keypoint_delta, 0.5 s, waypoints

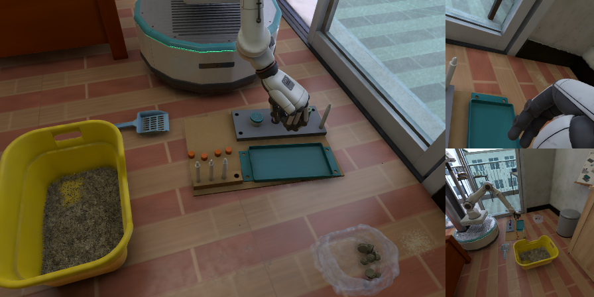R 227 709 688, 1 100 0, 89 0 -46, 26, tips 21 43 177, 34 90 178, 9 90 178, -14 57 94, -30 56 85. Base. Camera 895, 3 78 62, 100 -4 0

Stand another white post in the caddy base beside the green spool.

R339501398497499506501499495t500500500i500501500m500499499r500500500l501500500 B500500500
